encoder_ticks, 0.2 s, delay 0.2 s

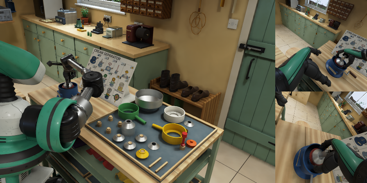R joints 108 6 -93 56 79 -59 31, 677 69 102, 0 1 -100, 91 41 0, 66, tips 15 6 124, 23 88 126, 6 87 125, -10 40 65, -21 40 59. L joints 46 75 -25 113 84 -42 67, 577 242 171, 25 -78 -57, -95 -31 1, 96, tips 15 12 123, 23 -106 124, 6 -106 125, -10 -40 66, -21 -39 60. Torso joints 193. Base. Camera -562 -569 738, 88 13 -45, 17 -98 5
3274,2117,993,2688,2949,1378,2399,66,15,6,124,23,88,126,6,87,125,-10,40,65,-21,40,59,2569,2906,1766,3332,3001,1568,2808,96,15,12,123,23,-106,124,6,-106,125,-10,-40,66,-21,-39,60,193,0,0,2048

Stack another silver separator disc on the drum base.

3346,2114,1016,2664,3008,1317,2362,64,15,8,124,23,87,126,6,85,125,-10,40,65,-21,39,60,2571,2907,1767,3333,3001,1567,2809,96,15,12,123,23,-106,124,5,-106,125,-10,-40,66,-21,-38,61,193,0,0,2048
